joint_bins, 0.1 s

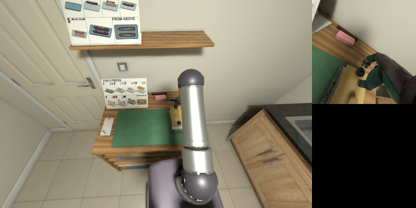R joints 1 61 -9 90 -33 -9 38, 648 -67 130, 0 -1 -100, 99 -13 0, 44, tips 14 17 124, 24 76 126, 7 76 125, -10 40 66, -22 39 59. Torso joints 913. Base. Camera 20 149 934, 63 -3 -77, -5 -100 0

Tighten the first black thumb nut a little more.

127 129 126 127 124 127 133 117 128 128 128 128 128 128 128 128 128 128 128 128 128 128 128 128 128 128 128
